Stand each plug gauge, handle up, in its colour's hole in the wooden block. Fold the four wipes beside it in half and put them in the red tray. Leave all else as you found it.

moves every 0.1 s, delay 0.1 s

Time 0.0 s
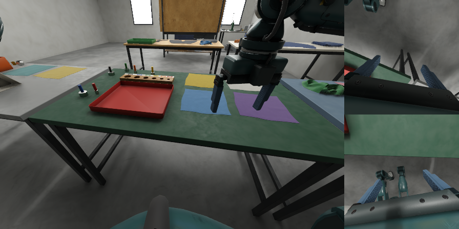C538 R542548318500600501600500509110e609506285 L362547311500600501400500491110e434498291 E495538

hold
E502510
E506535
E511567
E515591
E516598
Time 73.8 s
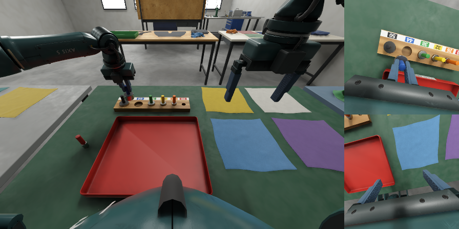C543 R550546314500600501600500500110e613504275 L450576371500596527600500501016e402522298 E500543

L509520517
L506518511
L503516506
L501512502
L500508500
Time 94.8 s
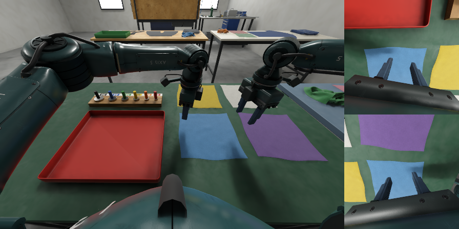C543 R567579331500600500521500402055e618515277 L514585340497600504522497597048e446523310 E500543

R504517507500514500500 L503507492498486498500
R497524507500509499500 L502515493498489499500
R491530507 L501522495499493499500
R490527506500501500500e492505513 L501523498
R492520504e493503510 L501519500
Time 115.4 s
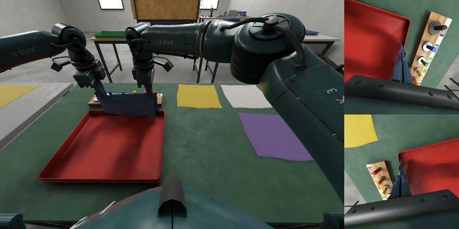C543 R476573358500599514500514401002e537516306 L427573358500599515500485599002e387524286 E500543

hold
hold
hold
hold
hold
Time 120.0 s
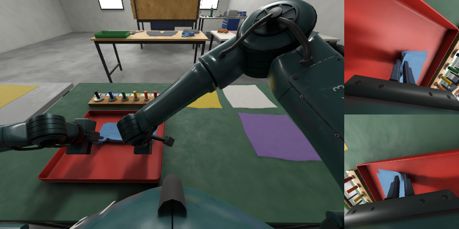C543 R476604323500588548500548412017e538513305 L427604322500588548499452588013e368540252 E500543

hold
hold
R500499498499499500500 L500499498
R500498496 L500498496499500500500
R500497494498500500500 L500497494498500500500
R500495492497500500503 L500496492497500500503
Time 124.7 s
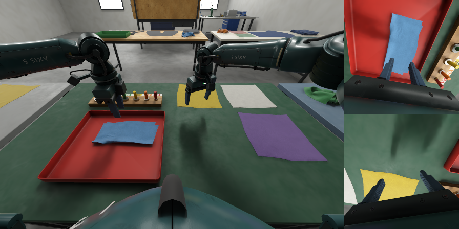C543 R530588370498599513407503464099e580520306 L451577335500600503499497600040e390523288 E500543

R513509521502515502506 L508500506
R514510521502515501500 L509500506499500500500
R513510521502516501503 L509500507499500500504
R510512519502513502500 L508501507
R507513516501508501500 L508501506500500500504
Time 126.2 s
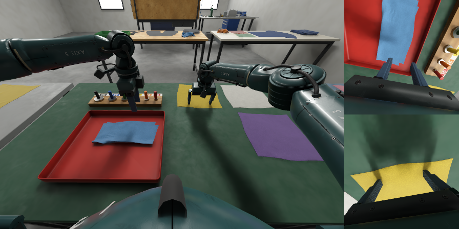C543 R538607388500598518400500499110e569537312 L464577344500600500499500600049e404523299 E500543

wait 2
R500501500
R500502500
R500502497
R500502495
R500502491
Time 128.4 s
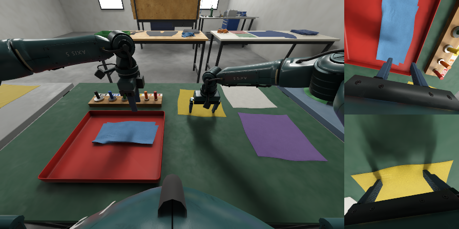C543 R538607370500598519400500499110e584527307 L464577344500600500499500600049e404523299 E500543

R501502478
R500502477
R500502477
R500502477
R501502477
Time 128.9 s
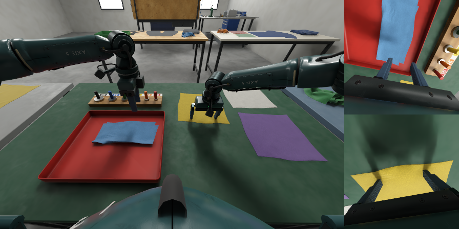C543 R538607359500598519400500499110e590523303 L464577344500600500499500600049e404523299 E500543

R500502477
R500502478e512503494
R500502478
R501502477
R501502477
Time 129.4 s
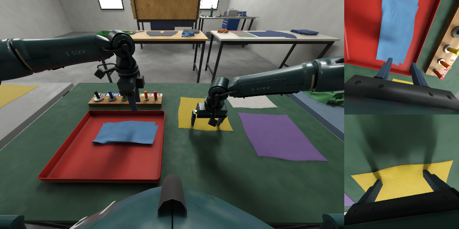C543 R538607347500598519400500499110e595521300 L464577344500600500499500600049e404523299 E500543

R501502477
R500502477
R500502478
R500502478
R501502478
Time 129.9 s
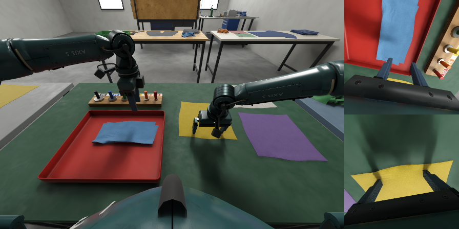C543 R539607336500598519400500499110e600520297 L464577344500600500499500600049e404523299 E500543

R501502481
R500502486
R500502492
hold
hold
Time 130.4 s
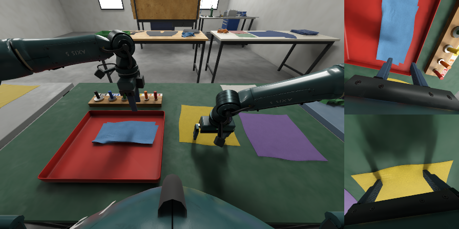C543 R539607329500598519400500499110e602519295 L464577344500600500499500600049e404523299 E500543

R501499499 L503500501
R501495499 L506500501500500500503
R500489500 L509500502
R501486501500499500496e500490496 L511500503
R503488503499494499500e503491495 L512500504
R506492505498489499492 L513500504
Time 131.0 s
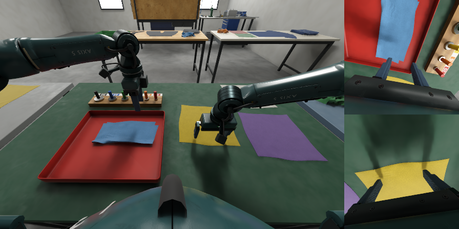C543 R539603329500598518400500499109e603517294 L468577345499600500499500600052e407522301 E500543

R508494507498485499500 L513501504
R509496508499483499495 L513500503
R510497508499483499500 L512500503
R510497508498483499495 L512500504501500499503
R510497508498483498500 L512500504
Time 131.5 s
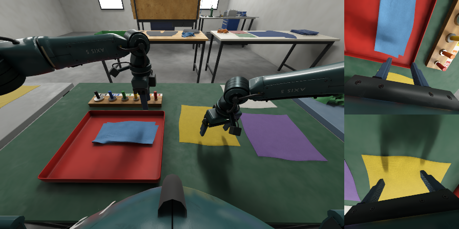C543 R543600332497599515404502471096e606517291 L475577347499600500499500600052e414522304 E500543

R510497508499483498495 L512500504500500500500e513496504
R510496508499482499500 L514501504
R510496508498482499495 L516502503
R510497508498483498500 L520505503500501500500
R510497508499483498495e501500499 L523507503500502500500
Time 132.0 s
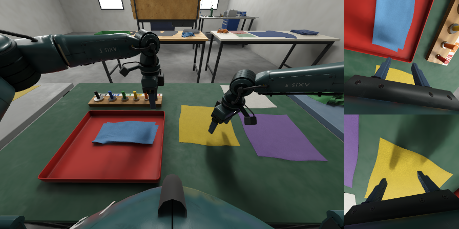C543 R549598337496599510419503441081e609519289 L482577349500600500499500600055e421522306 E500543

R511497508499482499500e500498499 L524508503
R511497508498482499495e501501499 L525508503500502500500
R510496508498483498500 L525508504
R510496508499483498495 L525508504500502500500
R510497508499483499500 L525508503
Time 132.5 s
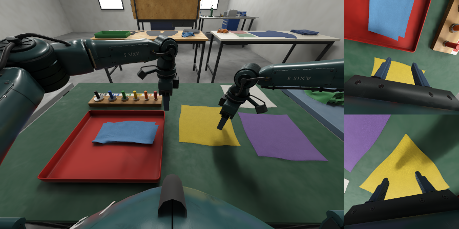C543 R555596341497600506443503418071e609519289 L496581351500600499503501600055e434524309 E500543

R510497508498483499495 L526508503501502500500
R510497508498482498500 L525508504
R510497508499482498495 L524509503500502500500
R510497508499483499500 L520512502
R510498508498484499500 L515515501
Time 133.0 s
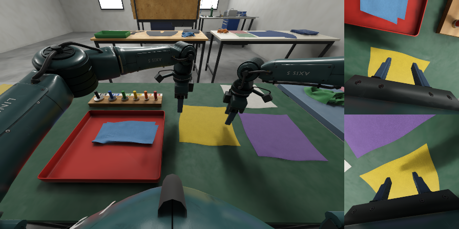C543 R561594346499600502474502403056e609521289 L510586353499600500506500600055e448528311 E500543

R507502509499488499500 L509518501
R504506509500493499500 L506519501
R502508507 L505516500
R501507505 L503511500
R500504502500500500500 L502506500
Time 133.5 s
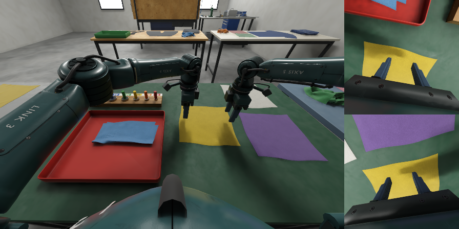C543 R564596350500600500493500400056e608523292 L516596354499600500507500600055e455534311 E500543

R500501501
hold
hold
R500503500 L500503500
R500508499 L500507499
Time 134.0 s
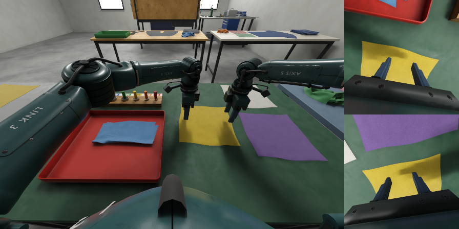C543 R564597351500600500493500400056e607523292 L516597354500600500507500600055e455534311 E500543

R500512499e498500502 L499512499
R500515500e498503503 L499515499
R500516500e499507503 L499517498
R501516499e500508502 L500516498
R501511500e499504502 L500511499
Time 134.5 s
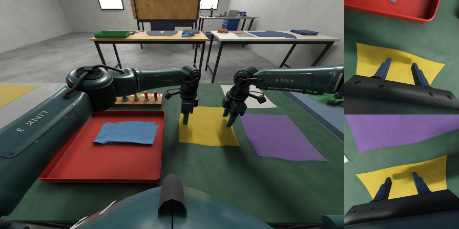C543 R564605351500600500493500400056e607526293 L516605353500600500507500600055e455538311 E500543

R500506500 L500506500
R500504500 L500503500
R500504500 L500503500
R500503500 L500503500
R500502500500500500497
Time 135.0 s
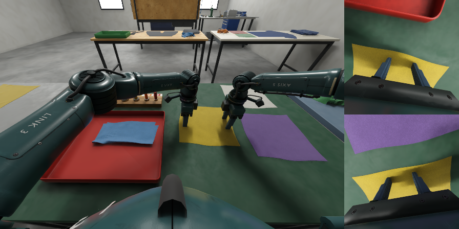C543 R564608351500600500493500400056e607527294 L516608353500600500507500600055e455540311 E500543

hold
hold
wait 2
R500502500499500500493 L500502500500500500493
hold
hold
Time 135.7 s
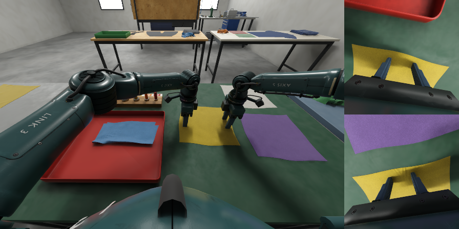C543 R564608351500600500493500400047e606527294 L516608353500600500507500600053e455540311 E500543

hold
R500502499500500500493 L500502500500500500493
hold
hold
hold
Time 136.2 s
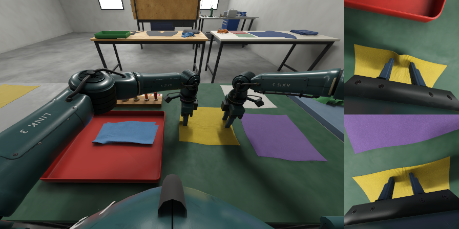C543 R564608351501600501493501400040e606527294 L516608353500600501507499600042e455540311 E500543

R500502499499500501494 L499502500499500500493
hold
L500502500
L500502500500500500500
R500502500500500500493 L500502500500500500493
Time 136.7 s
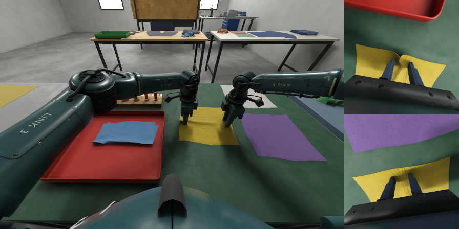C543 R564608351500600500493500400034e607527294 L516608353500600500507500600035e455540311 E500543

hold
R500502499
R500502499499500500500
R500502499499500500493 L500502500500500500493
hold
hold
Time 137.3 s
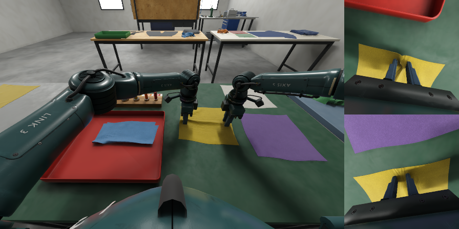C543 R564608351500600500493500400021e607527294 L516608353500600501507499600022e455540311 E500543

hold
R500502499499500500493 L499502500499500500493
hold
hold
hold
R501502500500500500495 L500502499500500500494
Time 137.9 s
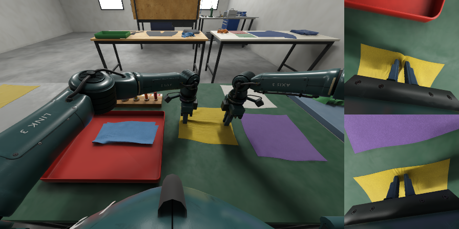C543 R564608351500600500493500400014e606527294 L516608353500600500507500600015e455540311 E500543

hold
R500502499
hold
R500502499499500500497 L500502500500500500497
hold
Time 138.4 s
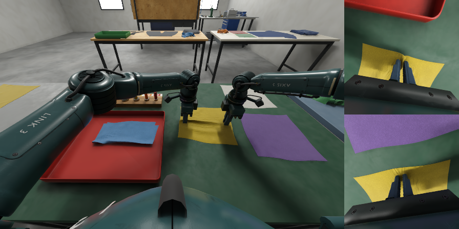C543 R564608351500600501493501400008e606527294 L516608353500600500507500600009e454540311 E500543

R500502500500500500497 L499502500499500500497
hold
hold
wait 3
R501498499
R501494499499500500540
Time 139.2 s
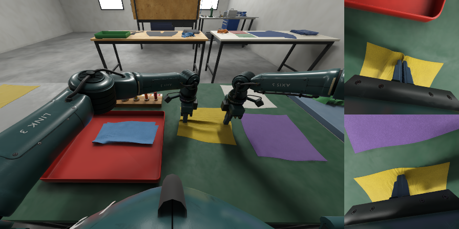C543 R564608351500600500493500400000e606527294 L516608353500600500507500600002e454540311 E500543

R500493500500500501540
R499494500500500500540
R498497495500500500540
R497499491500500500539
R499500494
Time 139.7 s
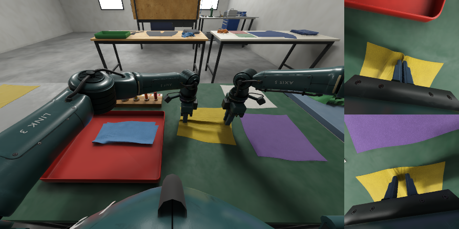C543 R564605350500600500493500400026e607526293 L516608353500600500507500600002e454540311 E500543

R500501498
hold
hold
R500504500
R500507500
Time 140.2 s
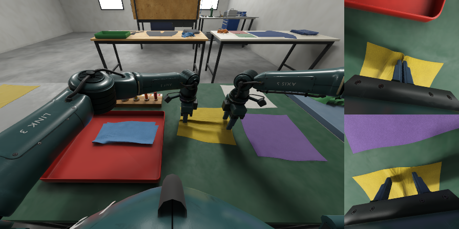C543 R564605348500600500493500400056e608526292 L516608353500600500507500600002e454540311 E500543

R500508500
R500506501
R500503501
hold
hold
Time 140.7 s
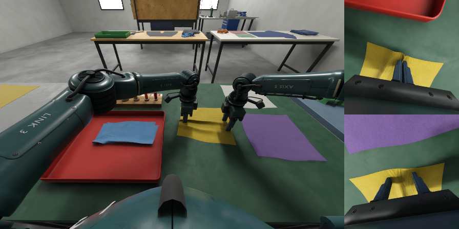C543 R564608348500600500493500400055e608527293 L516608353500600500507500600002e454540311 E500543

R500503501500500500493
hold
hold
hold
R500502499499500500493
hold
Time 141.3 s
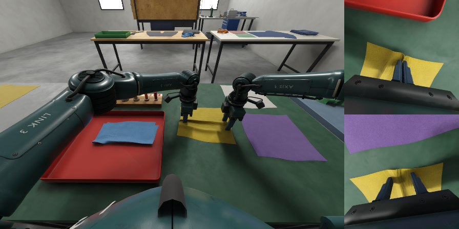C543 R564608348500600500493501400049e608527293 L516608353500600500507500600002e454540311 E500543

hold
hold
R500502500500500501493
hold
hold
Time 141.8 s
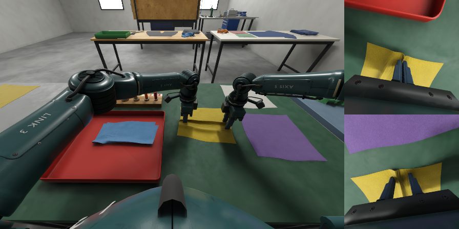C543 R564608348500600501493500400036e608527293 L516608353500600500507500600002e454540311 E500543

hold
R500503499499500500493
hold
hold
hold
R500502499500500500493
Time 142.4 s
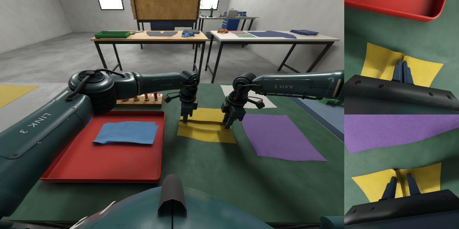C543 R564608348500600500493500400029e608527293 L516608353500600500507500600002e454540311 E500543

hold
hold
hold
R500502500499500500493
hold
hold
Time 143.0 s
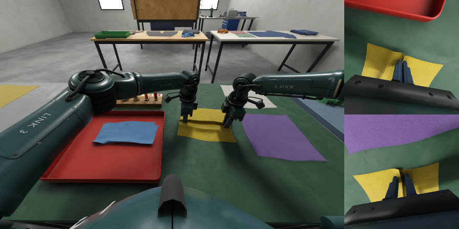C543 R563608348500600500493500400016e608527293 L516608353500600500507500600002e454540311 E500543

hold
R500502500500500500494
hold
R500502499500500500497
hold
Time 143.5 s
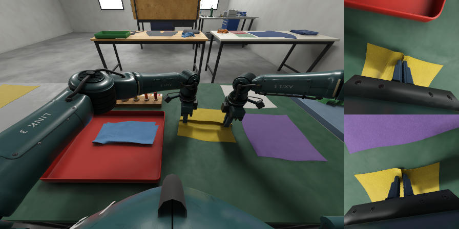C543 R563608348500600500493501400006e608527293 L516608353500600500507500600002e454540311 E500543

R500502499499500500505
R500502499499500500497
R500502499499500500497
R500502499500500500497
hold
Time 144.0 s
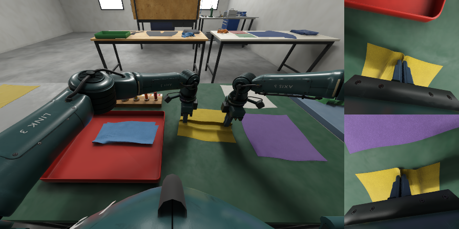C543 R563608348500600500493501400002e608527293 L516608353500600500507500600002e454540311 E500543

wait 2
R501499499 L499499500
R501495499 L499495500
R500490500 L500490500
R500485500 L500485500
R501482501 L499482500
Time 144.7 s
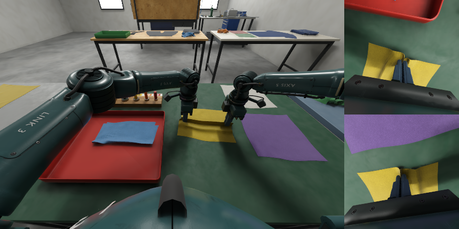C543 R564605348500600500493500400002e608526292 L516604353500600500507500600002e454537311 E500543

R501480501500499500500 L499479499500499500500
R500475502 L499475499
R500472502500498500500e498488498 L499473498501498501500
R500471503e498486497 L499471498
R500472503500498500500e498488497 L499471498500498500500
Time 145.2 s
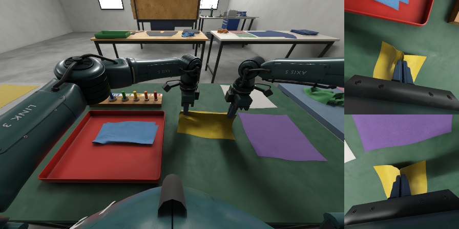C543 R564593349500600500495500400002e609521290 L515593352500600501505499600002e452531311 E500543

R500472503501498500500 L499471498500498500500
R500471503501498499500 L499471498500498500500
R500471503 L499471498501498500500
R499472503500498500500 L498472498501498500500
R497473503501498500500 L496474498
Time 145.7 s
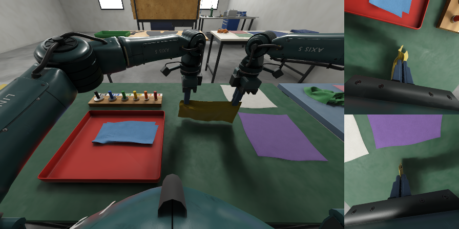C543 R564576350500600501498501400002e608515289 L515576351500600502501498600002e451523309 E500543

R494476503501498500500 L493476500500498500500
R487482503 L485482501501499500500
R481488502501500500500 L480488502
R487494501 L486494501
hold
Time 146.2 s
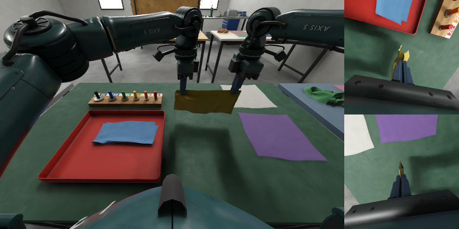C543 R557564352500600503501503400002e603510290 L508564351501600503500497600002e445516308 E500543

hold
hold
hold
R487498502501500499500e491494504 L486498501501500500500
R474496503e483491508 L473496502
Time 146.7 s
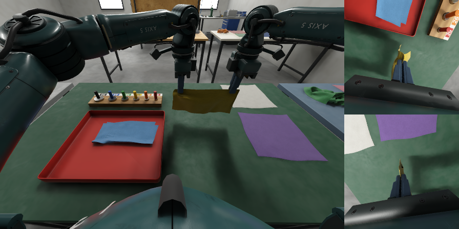C543 R557564352500600503500503400002e603510290 L508564351500600503500497600002e445516308 E500543

R466496502501500499500 L464497503501499500500
R465499502502500500500 L463500502501499501500
R464501502 L463500502502500501500
R464501502501500500500 L463500502
R463500503501500500500 L462500502501500500500
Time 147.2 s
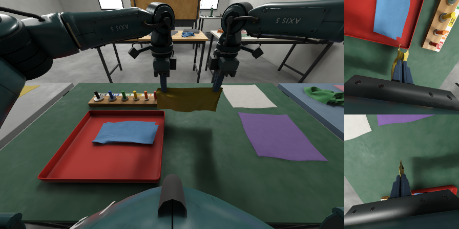C543 R539563353500600505501505400002e592507296 L490563352500600506499494600002e428515306 E500543

R464500503502500500500 L463500502
R464501502e472495509 L463500502501500501500
R464501502502500500500 L463500502502500501500
R464500502 L462500503
R464500503501500500500 L462500502
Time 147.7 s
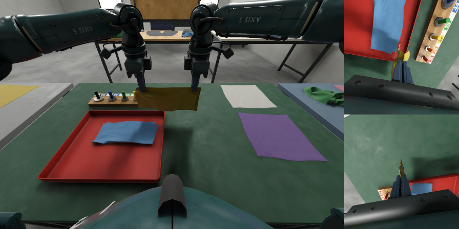C543 R518563354500600508501508400002e577506302 L470563353500600509500491600002e411517301 E500543

R464500503502500500500 L463500502501500501500
R464500502 L463500502502500501500
R464500503502500500500 L463500502
R464501503 L463500502501499500500
R468502503 L466502503
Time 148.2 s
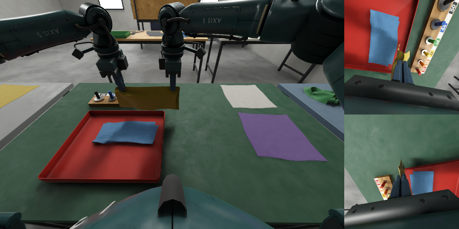C543 R498563355500599511501511401002e559507305 L449563354500599511500489599002e398519294 E500543

R472503503502500500500 L471503503502500501500
R477504503 L476504503
R481505503502500499500 L480505503501500501500e491502492
R482506504 L481506503501500500500e492502493
R483507504501500500500 L482505503502500500500e492502493
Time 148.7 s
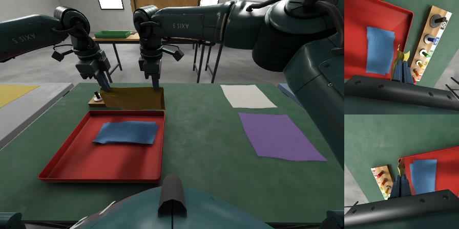C543 R483565356500599513501513401002e544510305 L434565355500599513499487599002e390521288 E500543

R487508503501500500500 L485507503
R491509503 L490509502
R496511503501500500500 L495511502
R500512502 L498512502
R502510502 L500510501
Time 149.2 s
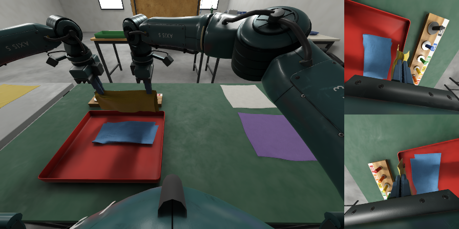C543 R476570357500599515501515401002e537514305 L427569357500599514500486599002e387523285 E500543

R501508502 L500507501
hold
hold
hold
hold
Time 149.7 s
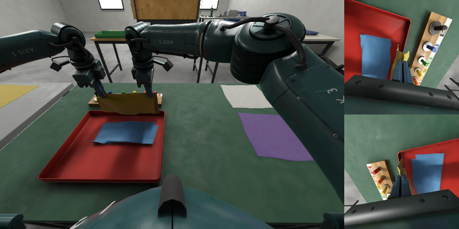C543 R476573358500599515501515401002e537516306 L427573357500599514500486599002e387525286 E500543

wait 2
R501503499 L500503499
R501506498 L500506498501500501500
R501509497501500500500 L499509496502500500500
R501511495502500500500 L499511495
R500512494 L499512495501500500500
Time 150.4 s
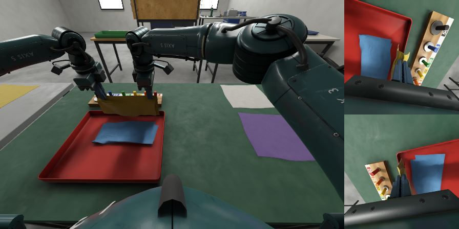C543 R476577357499599516501516401002e539516306 L427576356501599516500484599002e385526284 E500543

R501511494502501499500 L499512494502500501500
R501510493503500499500 L500511492503500501500
R501509491503500499500e505493498 L500509490503499500500
R501509489503500500500 L499509489503499500500
R501508488503500500500 L499509488503500500500
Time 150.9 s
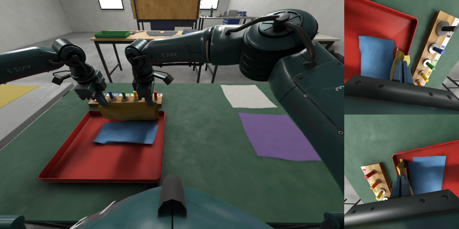C543 R476582352500598521501521402002e542514306 L427582352500598521499479598002e381529280 E500543

R501508487504500500500 L500508487503500500500
R501509487504501499500 L499508487504500501500
R501509487504501499500 L499509486504500501500
R501509486504500500500 L499510486504500500500
R501509486504500500500 L499510486504500500500
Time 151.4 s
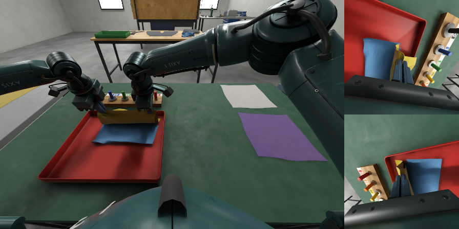C543 R476586346500596528500528404002e543512306 L427586345500596528499472596002e377531274 E500543

R501509486504500499500 L500510486504500500500
R501510487504500499500 L500510486504500500500
R501510487505500500500 L499510486505500500500
R501510486505500500500 L499510487505500501500
R501510486504500499500 L499510487504500501500
